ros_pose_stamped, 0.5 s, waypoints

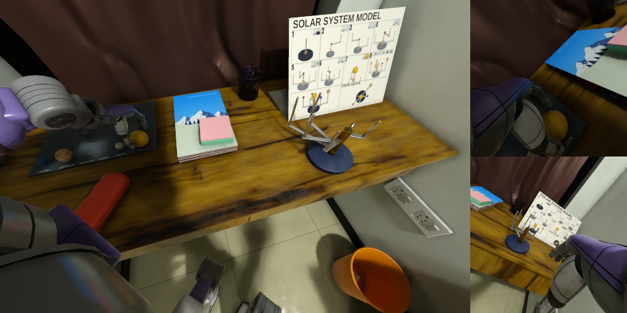R 399 -336 200, 21 15 -97, 79 56 26, 96, tips 15 -12 123, 21 106 124, 4 106 125, -13 107 122. L 327 470 44, 0 0 -100, -89 -45 0, 63, tips 15 -8 124, 23 -85 125, 6 -86 125, -10 -40 66. Base. Head 30 55. Camera 182 36 418, 50 29 -82, 50 -87 0
right_pose: {position: {x: 0.3995, y: -0.3365, z: 0.2005}, orientation: {x: 0.457, y: 0.880, z: 0.116, w: 0.061}}
right_gripper: {position: 0.0960}
right_thumb: {thumb_x: 0.0149, thumb_y: -0.0120, thumb_z: 0.1231}
right_index: {index_x: 0.0211, index_y: 0.1056, index_z: 0.1242}
right_middle: {middle_x: 0.0039, middle_y: 0.1063, middle_z: 0.1253}
right_ring: {ring_x: -0.0125, ring_y: 0.1067, ring_z: 0.1216}
left_pose: {position: {x: 0.3266, y: 0.4699, z: 0.0436}, orientation: {x: -0.853, y: 0.522, z: -0.001, w: 0.000}}
left_gripper: {position: 0.0630}
left_thumb: {thumb_x: 0.0151, thumb_y: -0.0078, thumb_z: 0.1244}
left_index: {index_x: 0.0234, index_y: -0.0854, index_z: 0.1251}
left_middle: {middle_x: 0.0059, middle_y: -0.0862, middle_z: 0.1251}
left_ring: {ring_x: -0.0098, ring_y: -0.0402, ring_z: 0.0658}
base: {forward: 0.0000, left: 0.0000, turn_left: 0.000}
head: {pan: 0.524, tilt: 0.959}

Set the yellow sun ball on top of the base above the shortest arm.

right_pose: {position: {x: 0.3995, y: -0.3366, z: 0.2004}, orientation: {x: 0.457, y: 0.880, z: 0.116, w: 0.061}}
left_pose: {position: {x: 0.3266, y: 0.4698, z: 0.0438}, orientation: {x: -0.853, y: 0.522, z: -0.001, w: 0.001}}
left_gripper: {position: 0.0484}
left_thumb: {thumb_x: 0.0152, thumb_y: -0.0158, thumb_z: 0.1245}
left_index: {index_x: 0.0233, index_y: -0.0770, index_z: 0.1251}
left_middle: {middle_x: 0.0059, middle_y: -0.0787, middle_z: 0.1251}
left_ring: {ring_x: -0.0098, ring_y: -0.0408, ring_z: 0.0650}
base: {forward: 0.0000, left: -0.0001, turn_left: 0.000}
